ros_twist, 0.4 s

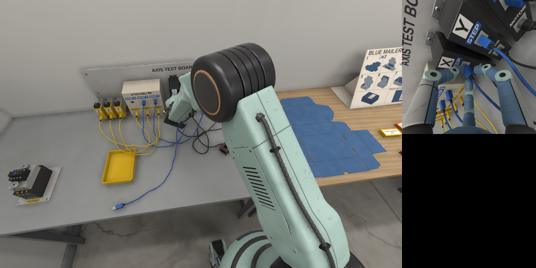R 664 234 974, 86 2 -51, -51 -1 -86, 23, tips 0 -20 146, 17 10 147, -17 10 147. Base. Head -8 54. Camera 43 200 1542, 58 -8 -81, -14 -99 0

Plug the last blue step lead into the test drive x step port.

twist: {linear: {x: -0.025, y: -0.001, z: -0.012}, angular: {x: 0.02, y: -0.50, z: 0.00}}
gripper: {position: 0.024}
thumb: {thumb_x: 0.000, thumb_y: 0.000, thumb_z: 0.000}
index: {index_x: 0.000, index_y: 0.000, index_z: 0.000}
middle: {middle_x: 0.000, middle_y: 0.000, middle_z: 0.000}
cmd_vel: {linear: {x: 0.000, y: 0.000}, angular: {z: 0.000}}
head: {pan: 0.00, tilt: 0.00}
